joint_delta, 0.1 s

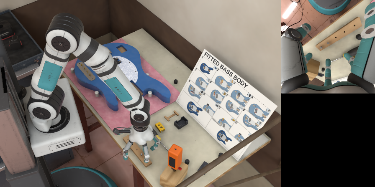R joints 26 15 137 0 28 -42, 380 -153 64, 0 0 -100, 96 28 0, 108, tips 0 -79 147, 111 -36 130, 36 50 147, -27 36 147, -59 -19 147. Torso joints 665. Base. Camera 119 -973 1354, 21 64 -74, 94 -33 -2

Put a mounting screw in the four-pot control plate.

R501526498500475499499t500500500i500500500m500500500r500500500l500500500 B500500500
